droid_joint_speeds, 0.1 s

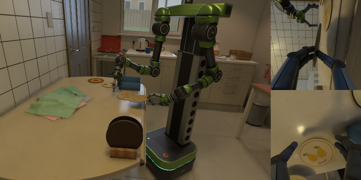R joints 8 -1 116 29 -87 136, 484 -227 837, -1 0 -100, -75 -66 1, 100, tips 0 -59 146, 12 58 146, -12 59 146. L joints -1 -40 119 41 -44 -64, 365 73 840, 74 -67 -1, 4 6 -100, 0, tips 0 6 145, 12 -8 147, -12 -9 146. Torso joints 587. Base. Camera 1073 967 1342, -51 -78 -36, -85 52 6

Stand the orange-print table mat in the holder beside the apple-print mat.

[0.00, 0.01, -0.01, 0.00, 0.01, 0.00, 0.21, 0.000, 0.000, 0.000, 0.000, 0.000, 0.000, 0.000, 0.000, 0.000, 0.40, 0.40, 0.01, -0.04, -0.51, -0.69, 1.00, 0.000, 0.000, 0.000, 0.000, 0.000, 0.000, 0.000, 0.000, 0.000, 0.000, 0.000, 0.000, 0.00]
